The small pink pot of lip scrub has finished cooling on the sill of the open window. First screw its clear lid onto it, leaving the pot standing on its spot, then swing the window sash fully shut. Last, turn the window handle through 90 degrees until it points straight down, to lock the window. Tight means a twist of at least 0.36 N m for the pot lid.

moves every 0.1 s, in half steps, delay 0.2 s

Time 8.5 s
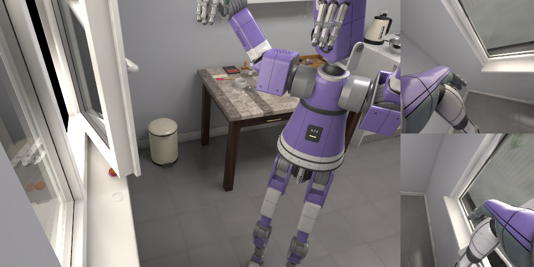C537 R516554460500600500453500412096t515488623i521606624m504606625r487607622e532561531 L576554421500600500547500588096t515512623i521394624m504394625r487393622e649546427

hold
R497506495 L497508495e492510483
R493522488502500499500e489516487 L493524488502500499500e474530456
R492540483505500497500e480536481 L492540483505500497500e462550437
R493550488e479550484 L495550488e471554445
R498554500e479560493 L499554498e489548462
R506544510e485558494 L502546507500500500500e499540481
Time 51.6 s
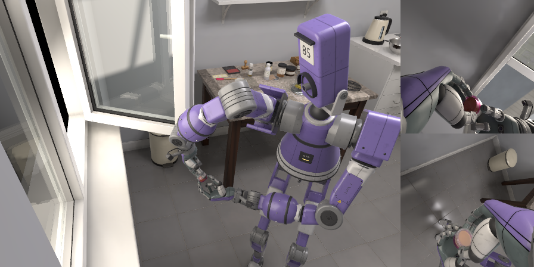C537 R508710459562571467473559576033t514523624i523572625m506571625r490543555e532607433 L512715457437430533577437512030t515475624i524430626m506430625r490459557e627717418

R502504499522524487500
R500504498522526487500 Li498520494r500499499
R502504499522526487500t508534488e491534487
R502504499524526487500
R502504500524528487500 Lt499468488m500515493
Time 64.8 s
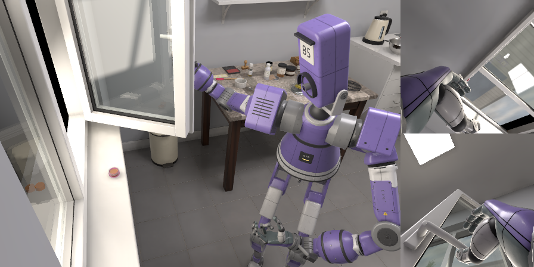C537 R477597538476466409509406533043t515518624i523576625m506576625r490540566e541676555 L568725413455414524589455506059t515490625i524416625m507416625r490460566e663706390

R499498496
R493494486
R490490475
R490486466
R491486463
R491486463
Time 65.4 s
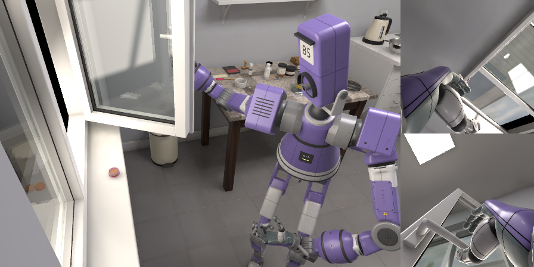C537 R476595535476466409509406533043t515518624i523576625m506576625r490540566e540676555 L568725413455414524589455506059t515490625i524416625m507416625r490460566e663706390

R492486467t500505501i500496501m500495500
R491488471
R493492478t500505500i500495500m500495500
R496496484t500505500i500493500m500495500
R498498491t500505500i500494500m500495500
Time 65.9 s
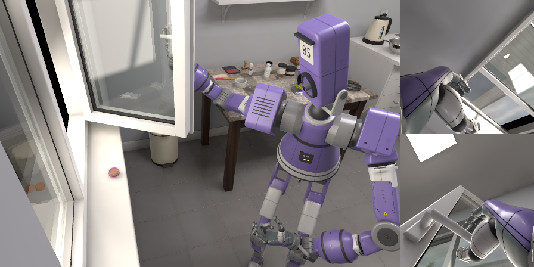C537 R473591526476466409509406533036t515521625i523573626m506572625r490540566e537675553 L568725413455414524589455506059t515490625i524416625m507416625r490460566e663706390

Rt500505500i500494500m500495500
Rt500505500i500493500m500495500
Rt500505500i500494500m500495500
Rt500505500i500494500m500495500
Rt499505500i500493500m500494500
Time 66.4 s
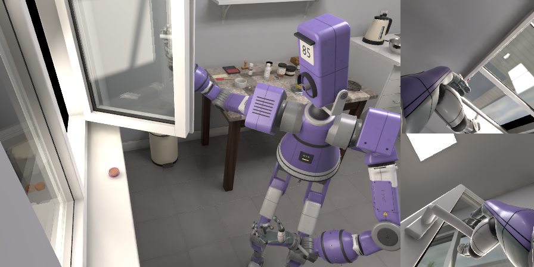C537 R473591523476466409509406533021t515529625i524564626m506564626r490540566e536675553 L568725413455414524589455506059t515490625i524416625m507416625r490460566e663706390

Rt499505500i500493500m500494500
Rt500506500i500493500m500494500
Rt500506499i500495499m500494499
Rt500506500i500497499m500495500
R498500500t500503499i499493498m500499499
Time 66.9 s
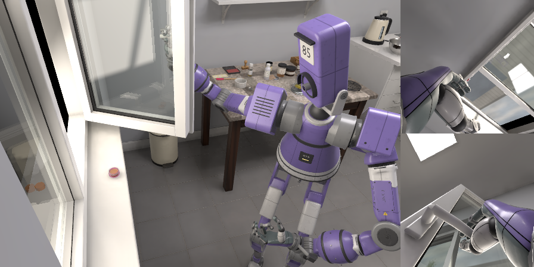C537 R473591524476466409509406533004t515536625i524555627m506555626r490540566e536675553 L568725413455414524589455506059t515490625i524416625m507416625r490460566e663706390

Rt502515494i497488496m499494496r500501498
Rt503527487i495482493m499489493r500500497
R497502489500504500500t504531483i493479490m499487492r500500497
R495502470500508500500r500500497e494516490
R491502448501514502500t502528485i491480490r500500497
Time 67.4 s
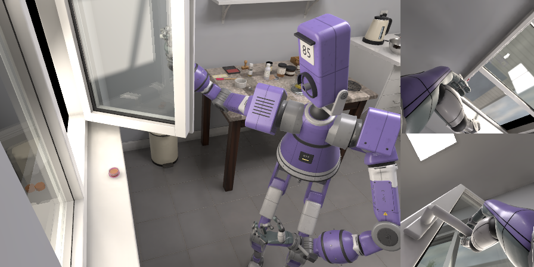C537 R472591523476466409509406533000t516543623i526553626m506549623r490540564e536675553 L568725413455414524589455506059t515490625i524416625m507416625r490460566e663706390

R486500433501518502500t502524487m500495497r500500497
R481500427502520500500t502523488i492479490r500500497
R479500429500520500500
R478500432500522502500r500501497
R475500436501520502500
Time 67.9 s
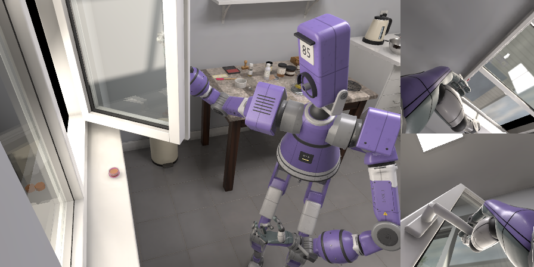C537 R469591511465466413512406532000t516547621i525552626m505542619r490540560e533680550 L568725413455414524589455506059t515490625i524416625m507416625r490460566e663706390

R473500437502520500500
R471500437500520500500t502523488i493478489r500501499
R468500440500520500500
R465500442502520500500
R463500441502520500500t502522489i492479490m500495497r500501499
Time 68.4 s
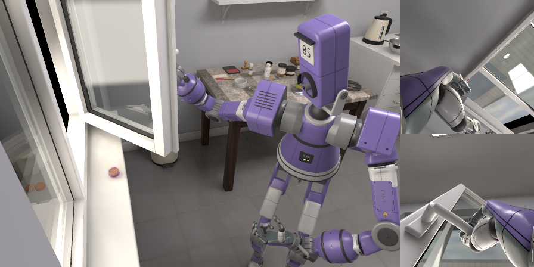C537 R461591494449466421518406529000t516547621i525552626m505542619r490541557e526684541 L568725413455414524589455506059t515490625i524416625m507416625r490460566e663706390

R461500443500520502500
R460500445502520500500
R458500446505520497500
R455502449508520494500
R455502451511520490500
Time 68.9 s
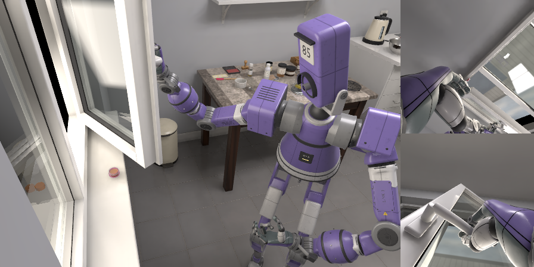C537 R451591478435466432523406525000t516546621i525552626m505541619r490543555e515687529 L568725413455414524589455506059t515490625i524416625m507416625r490460566e663706390

R452502453511520488500
R450502454509520488500
R447502456509520488500t501522489m500498498
R447502458509520488500
R444502459510520486500
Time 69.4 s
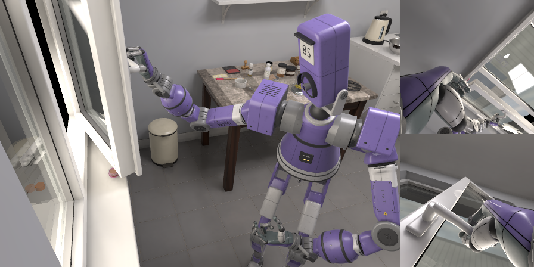C537 R437591466421478443518403513000t516547621i525551626m505541619r490543555e507683520 L568725413455414524589455506059t515490625i524416625m507416625r490460566e663706390

R442502460510520486500t501521490e472460479
R441502462508520485500e474456479
R441502464506520485500
R444500469505518489500
R451500475504514493500
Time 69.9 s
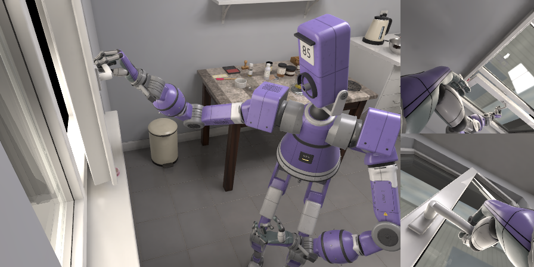C537 R422592455409493458506400503000t516547621i525550625m505541619r490543555e500673513 L568725413455414524589455506059t515490625i524416625m507416625r490460566e663706390

R461500482503510497500
R474500489502508499500
R487500495
R496500499500500500500t501520490
hold
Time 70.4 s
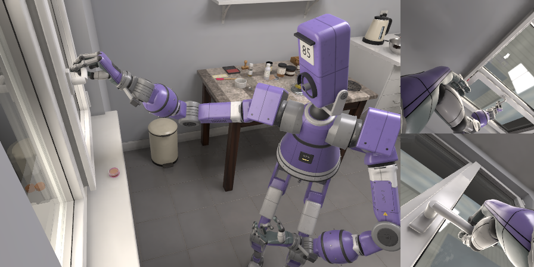C537 R410592450404500471500400500000t516547622i525550625m505541619r490543555e495666505 L568725413455414524589455506059t515490625i524416625m507416625r490460566e663706390

hold
R494500499
R488500497
R486500497
R486500497
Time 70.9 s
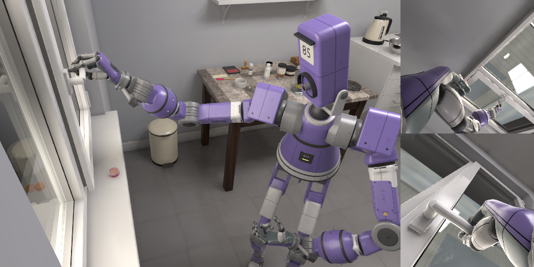C537 R409592449404500472500400500000t516547622i525550625m505541619r490543555e495666504 L568725413455414524589455506059t515490625i524416625m507416625r490460566e663706390

R490500499
hold
hold
R490506499497498497500
R488510497493498496500
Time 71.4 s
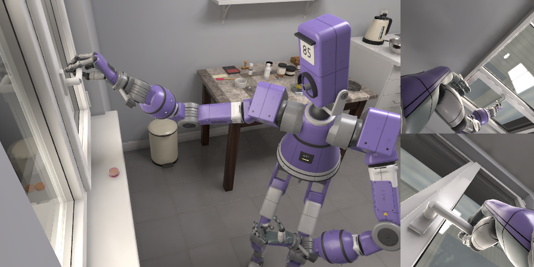C537 R407592449404499472501400500000t516547622i525549625m505541619r490543554e494665502 L568725413455414524589455506059t515490625i524416625m507416625r490460566e663706390

R488518497487498495500
R488528497483496494500e503528474
R487538495479496493500t501519490i492480490e506536468
R486548490475496492500t503524486i493482492e509546455
R487554486475496492500r500499499e513550448
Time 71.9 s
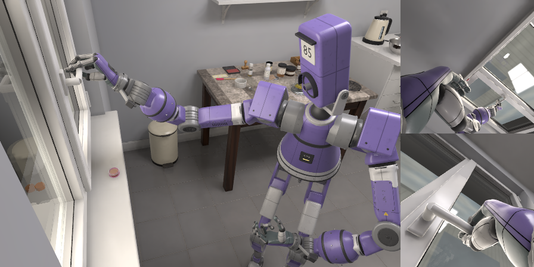C537 R407593449404499473499400508000t516548621i525550625m505541619r490544556e494668498 L568725413455414524589455506059t515490625i524416625m507416625r490460566e663706390

R486556484475494492500e516550444
R488556481473494491500
R489556477471496491500i492477490
R490552475471496493500
R490550473473494493500
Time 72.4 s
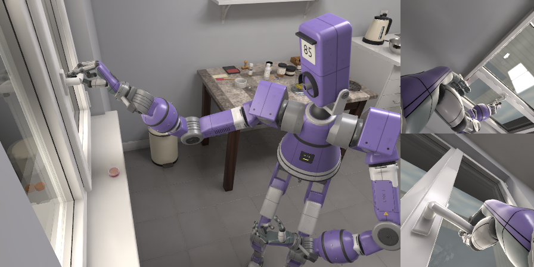C537 R408599448404500473492405529000t517550620i526555627m505542619r490544556e496676487 L569725414455414524589455506059t515490625i524416625m507416625r490460566e663706391

R491546471475494494500
R491546469475496494500
R491544469478496497500
R493540469480496497500
R497526481
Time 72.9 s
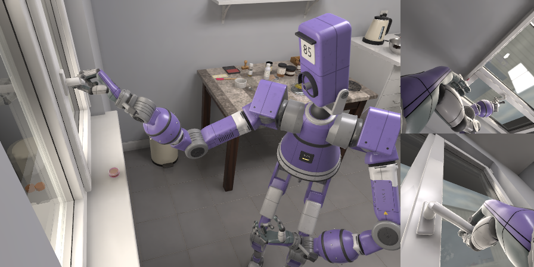C537 R408604446404501473485415550000t517550620i527554627m505542619r489544556e500681472 L568724414455414524589455506059t515490625i524416625m507416625r490460566e663706391

R499514489496494501500t502516491i493483493m500498499
R500512492t501506497i498494498m500499499r500499500
R500512492t501500500i501501500m500501500r500500501
Rt500499500i501502500m500502500
Rt500498500i500502500m500502500
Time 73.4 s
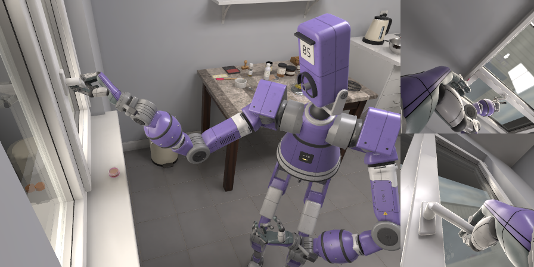C537 R409605445404501472482420557000t517549620i525554627m505542619r489544556e502682468 L568725414455414524589455506059t515490625i524416625m507416625r490460566e663706391

Rt499498500i499501500m500502500r500500499
Rt499492501i500505499m500508502r500499500
Rt498486503i499511499m500516505r501496504
Ri498506498m501518506r501497505
Rt498491503i498501499m501511504r501495507
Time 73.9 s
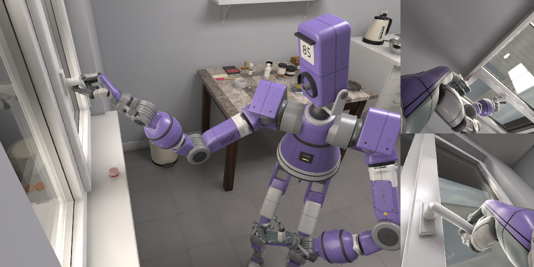C537 R409605445404500471483420557000t518547620i527559627m505545619r489545557e502683468 L568724413455414524589455506059t515490625i524416625m507416625r490460566e663706390

Rt499495502i498497500r500498508
R499506498t499497501r500498507
R506504501m500500501r500500506
R510504502t500499500r500501504
R514502503t500502500i500496499m500498500r500501500
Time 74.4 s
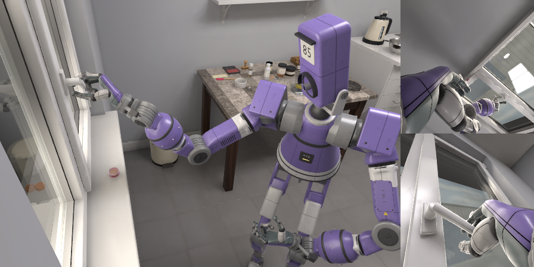C537 R410606444404500472483420557015t515533624i524563626m506562625r490539566e503684468 L568724413455414524589455506059t515490625i524416625m507416625r490460566e663706390

R510502501498500500500t500504500i500494500m500495500r500501497
R505504497494500499500t500504500i500499500m500495500
R502508492492500498500t500504500m500495500
R503514488488500497500t500504500m500500499
R504516484485500494500t500504500m500500499
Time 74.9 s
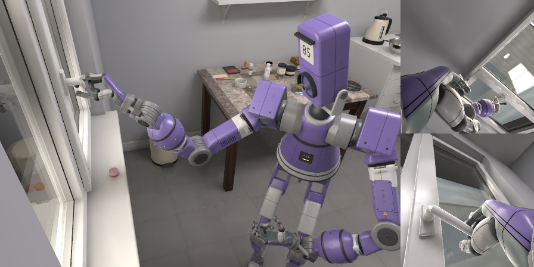C537 R412606445404500471482421559011t515535624i524563627m506559626r490540567e503685468 L568724413455414524589455506059t515490625i524416625m507416625r490460566e663706391

R505520481483500494500t500504500
R506524475481500493500t500504500
R505528470479500493500t500502499i498490498m500492497
R507532465477500492500t501511495i497482496m499484494r500500498
R508536459475498492500t503522489i495474493m498475490r500500497
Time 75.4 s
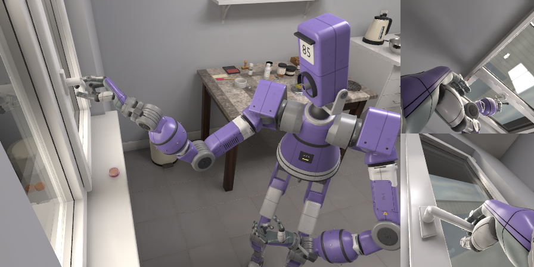C537 R413608443404499471480431570015t515541624i526573627m507570628r490540566e506685460 L568724414455414524589455506059t515490625i524416625m507416625r490460566e663706391

R509536455474498489500t504527485i494468491m497469488r500500497e525502457
R510530453474500489500t502518489r500500497e523496458
R512528452471500491500t502513492m497475490r500500497
R513526450473500491500i496474492r500500497
R513524450473500491500r500500497
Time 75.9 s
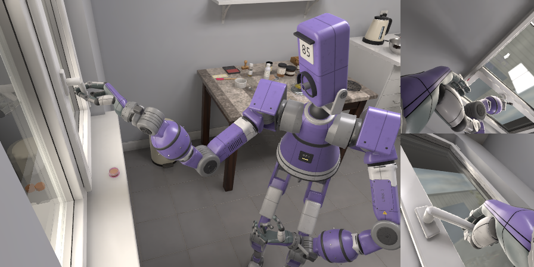C537 R414611439404500471475451583000t517557617i525570626m508568627r490540563e510682449 L568724414455414524589455506059t515490625i524416625m507416625r490460566e663706391

R513522450473500491500r500500497
R513520448473498491500r500501497
R516518444473498491500
R516516444475498492500
R514512446477498492500r499501499
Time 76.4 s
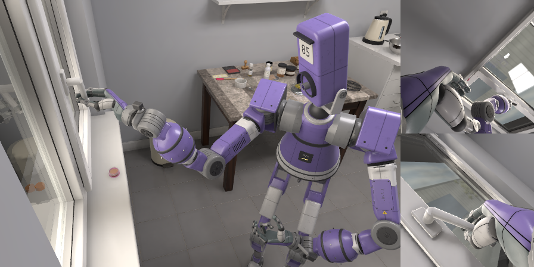C537 R416613434404499472473475593000t516557618i525568626m506567626r490541558e514677440 L568724414455414524589455506059t515490625i524416625m507416625r490460566e663706391

R513510448481500493500
R515510450485498494500r500501499
R515508448489498495500r500501499
R516508446491498496500
R515506450
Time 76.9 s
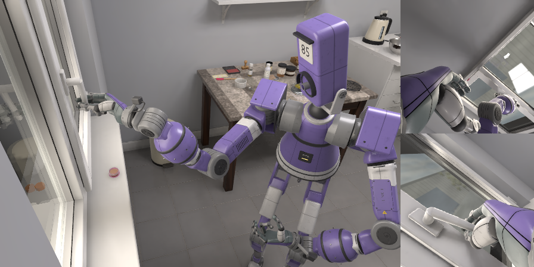C537 R417613430404499472472496596000t516557618i525568626m505567626r490542556e517672434 L568724414455414524589455506059t515490625i524416625m507416625r490460566e663706390

hold
hold
R514506454
R515506450e502504500
R515506450e497504503
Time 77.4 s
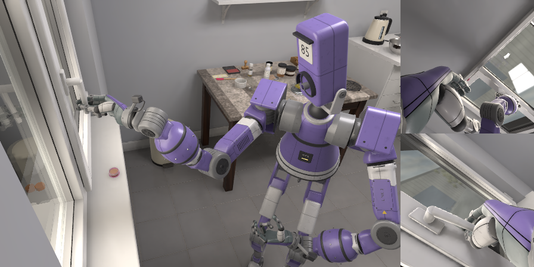C537 R417614428404500472472501596000t516557618i525568626m505566626r490543555e518670433 L568724414455414524589455506059t515490625i524416625m507416625r490460566e663706390

R515504450502498500500e500502500
R515504448
R515504448
R515502448
R515502448
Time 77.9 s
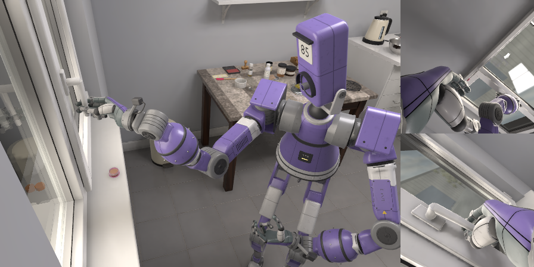C537 R418614426404500472472501596000t517557618i525569626m505564625r490543555e516671434 L568724414455414524589455506059t515490625i524416625m507416625r490460566e663706390

R515502448
R517502449
hold
hold
R516500453
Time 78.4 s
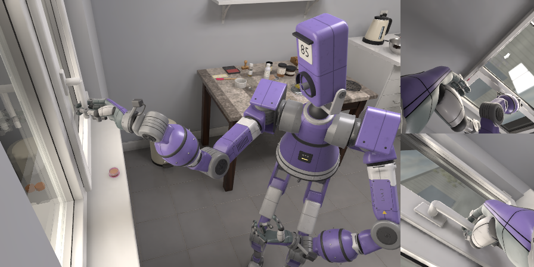C537 R418614424404500472472502596000t518557617i525570626m504563625r490543555e517670434 L567724414455414524589455506059t515490625i524416625m507416625r490460566e663706390

R517500449
R518502445
R519502443
R505498487502500500500t501512492
R505498487
Rm501484493
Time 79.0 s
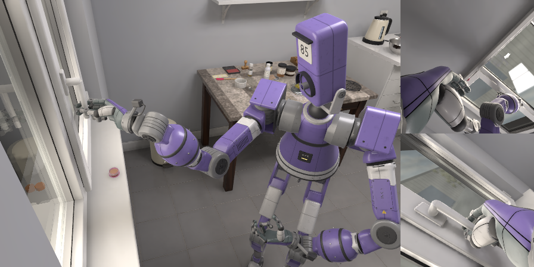C537 R418614424404500472472502596000t518558617i525570626m504563625r490543555e517670433 L567724415455414524589455506059t515490625i524416625m507416625r490460566e663706390

R510500478
hold
Rt501513492i497483495m500489495
R511498482504498501500t500505497i498493498m500495498
R509498488508498502500t500499500i499500500m499500500
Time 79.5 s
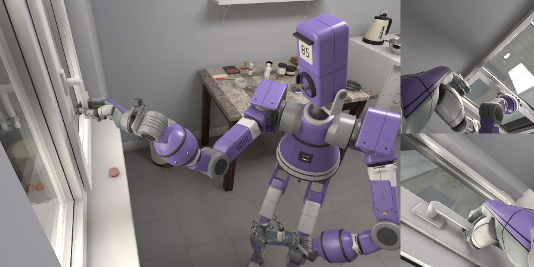C537 R418614425404500473473502596000t518555618i525565625m506558623r490543555e516670434 L568724414455414524589455506059t515490625i524416625m507416625r490460566e663706390

R508498494508498502500t500499500i500501500m499501500
R508498500508498502500t500498500m500501499
R505498503t500498500i500499499m500500499
R505498505t500494501i500501499m500503499r500500501
R505498505t498476505i499509500m500511501r500498505
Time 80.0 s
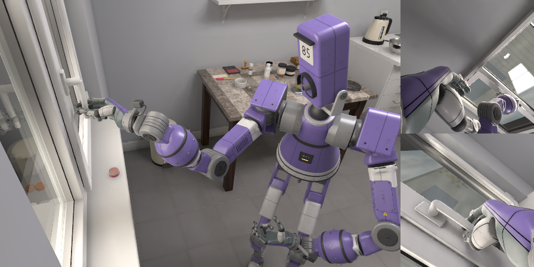C537 R418614425404500470470497595000t518553619i525569626m505562624r490543555e516672435 L568725413455414524589455506059t515490625i524416625m507416625r490460566e663706390

Rt498465504i499514500m501517500r500497506
R502500500t498475503i499508500m501515500r500498507
R504502501t499488501i500501500m501504500r500500505
R508500502i500496500m500497501r500500504
R514500503i500495500m500495501
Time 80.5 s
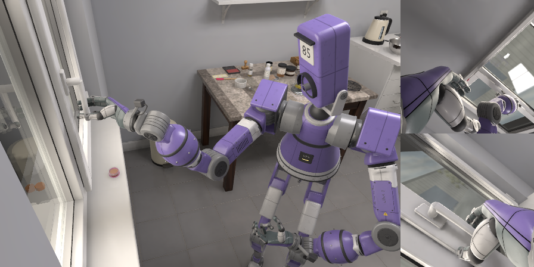C537 R419614426404500471471497596044t515521623i524580625m506579624r490540563e516673435 L568725413455414524589455506059t515490625i524416625m507416625r490460566e663706390

R521500505i500496500
R529500509
R534500511
R537500509e510522502
R535500509e502520509
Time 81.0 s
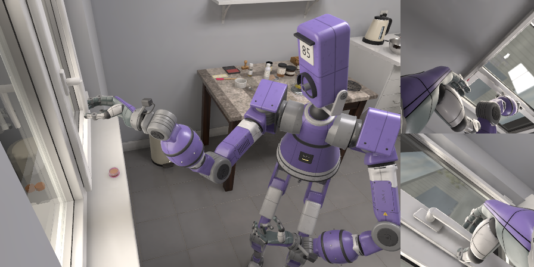C537 R425614428404500471471497596041t515519624i524575625m506575625r490540566e519676435 L568725413455414524589455506059t515490625i524416625m507416625r490460566e663706390

R528500511e499518512
R531500510e505516505
R538500512e512516501
R545500511e509520506
R542500513e498520514
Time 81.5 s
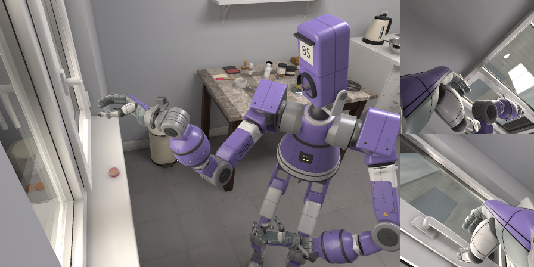C537 R434614430404500471471497596040t515519624i524575625m506574625r490540566e520681436 L568725413455414524589455506059t515490625i524416625m507416625r490460566e663706390

R534502513e497516512
R525500508e503508505
R514500503
R506500501
hold
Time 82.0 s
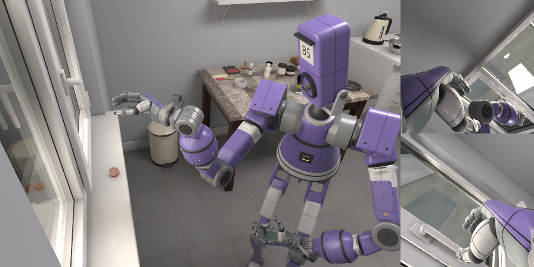C537 R443614433404500471471497596040t515519624i524575625m506574625r490540566e521685438 L568724413455414524589455506059t515490625i524416625m507416625r490460566e663706390

hold
hold
hold
hold
hold
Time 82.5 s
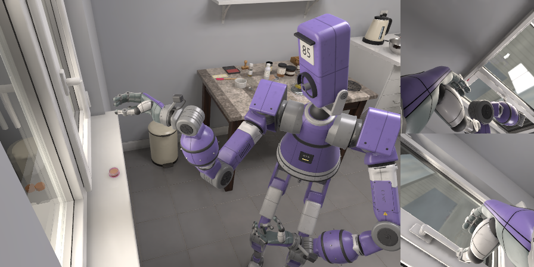C537 R444614433404500471471497596040t515519624i524575625m506574625r490540566e521685438 L568725413455414524589455506059t515490625i524416625m507416625r490460566e663706391

hold
hold
hold
hold
hold
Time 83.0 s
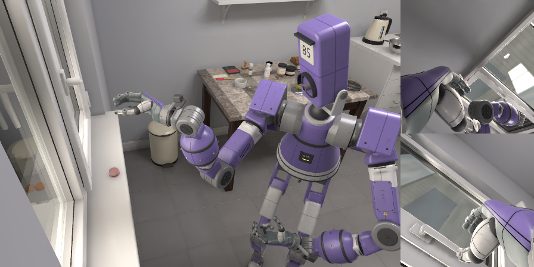C537 R444614433404500471471497596040t515519624i524575625m506574625r490540566e521685438 L568725413455414524589455506059t515490625i524416625m507416625r490460566e663706391

done
